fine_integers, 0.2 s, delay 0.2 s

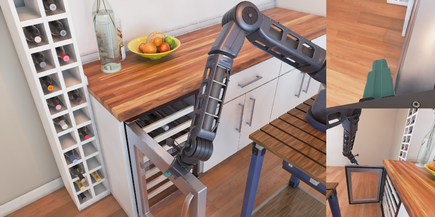R 376 692 811, 51 27 -82, 47 -88 0, 0. Camera -268 1138 1651, 68 -47 -56, -59 -81 -4
37608,69169,81063,-27802,-6914,-8804,0

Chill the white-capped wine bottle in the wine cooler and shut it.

37726,60599,81031,-27832,-6923,-8794,2
